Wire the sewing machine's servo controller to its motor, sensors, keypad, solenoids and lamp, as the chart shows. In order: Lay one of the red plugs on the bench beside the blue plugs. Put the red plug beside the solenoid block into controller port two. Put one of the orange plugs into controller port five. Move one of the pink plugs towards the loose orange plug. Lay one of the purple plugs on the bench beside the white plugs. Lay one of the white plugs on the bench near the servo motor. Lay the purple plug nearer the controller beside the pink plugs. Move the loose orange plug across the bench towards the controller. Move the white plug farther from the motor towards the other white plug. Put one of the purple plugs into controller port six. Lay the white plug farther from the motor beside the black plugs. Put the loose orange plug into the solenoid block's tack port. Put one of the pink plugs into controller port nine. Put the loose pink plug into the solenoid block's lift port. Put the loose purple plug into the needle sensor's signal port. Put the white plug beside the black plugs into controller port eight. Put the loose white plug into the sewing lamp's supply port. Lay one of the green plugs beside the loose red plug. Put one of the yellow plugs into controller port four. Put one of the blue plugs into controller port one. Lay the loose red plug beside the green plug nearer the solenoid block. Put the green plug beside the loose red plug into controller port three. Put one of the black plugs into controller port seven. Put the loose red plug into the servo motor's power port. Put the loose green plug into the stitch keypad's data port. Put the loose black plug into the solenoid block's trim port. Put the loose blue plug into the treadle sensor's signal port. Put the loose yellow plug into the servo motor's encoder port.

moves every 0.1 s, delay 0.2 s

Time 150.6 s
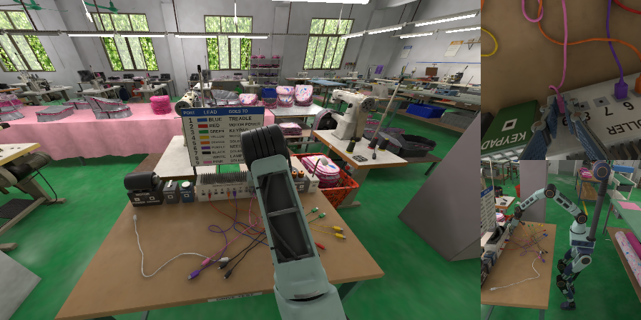C532 R519661422496594533401500488013e513542330 E494532

R499500504
R500500498
R500499497
hold
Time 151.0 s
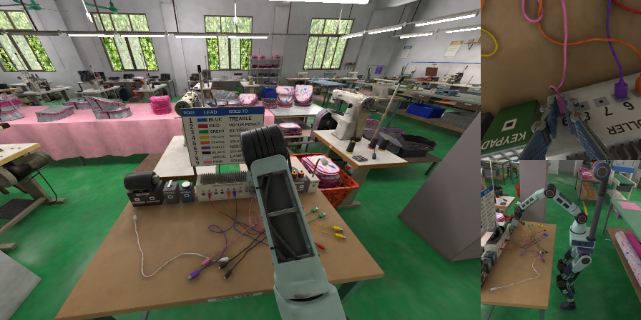C532 R519661421496594534401500488013e513540329 E494532

hold
R500499498500500500510
R500499498500500500508
hold
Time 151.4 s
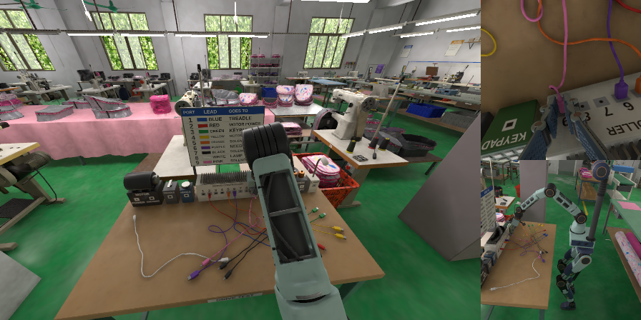C532 R519661420496594535401500488013e514540328 E494532

hold
R500498499
R501487493
R501474485500498500509
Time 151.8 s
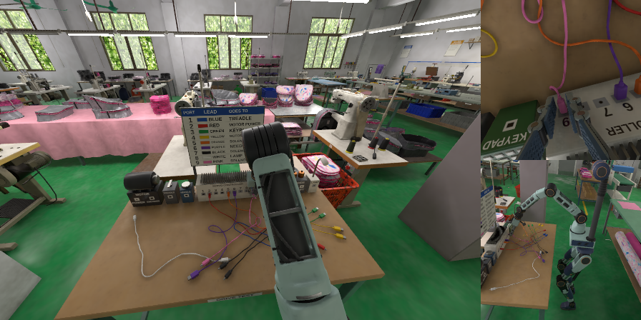C532 R519661420496594535401500488021e514540328 E494532

R496468474500493500500
R489470465500486500500
R478483457499474500500
R467496451499464500500e523480478
